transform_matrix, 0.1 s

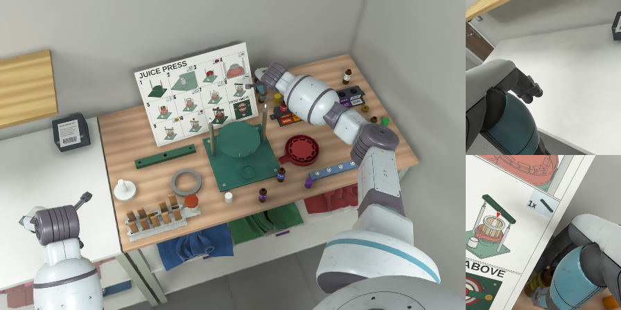R 546 -932 55, 0 0 -100, 52 -85 0, 20, tips 22 38 153, 33 78 154, 9 79 154. L 808 -34 290, 0 0 -100, -100 0 0, 119, tips 21 13 152, 30 -130 154, 6 -130 154. Base. Camera 157 163 1406, 23 -48 -84, -91 -41 -1
right matrix: 0.854 0.520 0.003 0.546 0.521 -0.854 -0.003 -0.932 0.001 0.004 -1.000 0.055; gripper: 0.020; thumb: 0.022 0.038 0.153; index: 0.033 0.078 0.154; middle: 0.009 0.079 0.154
left matrix: 0.000 -1.000 -0.001 0.808 -1.000 0.000 0.000 -0.034 0.000 0.001 -1.000 0.290; gripper: 0.119; thumb: 0.021 0.013 0.152; index: 0.030 -0.130 0.154; middle: 0.006 -0.130 0.154
base: 0.000 0.000 0.000

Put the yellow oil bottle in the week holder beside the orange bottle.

right matrix: 0.854 0.521 0.003 0.534 0.521 -0.854 -0.002 -0.937 0.002 0.004 -1.000 0.082; gripper: 0.005; thumb: 0.022 0.044 0.151; index: 0.033 0.075 0.153; middle: 0.009 0.075 0.153
left matrix: 0.000 -1.000 0.000 0.808 -1.000 0.000 0.000 -0.034 0.000 0.000 -1.000 0.291
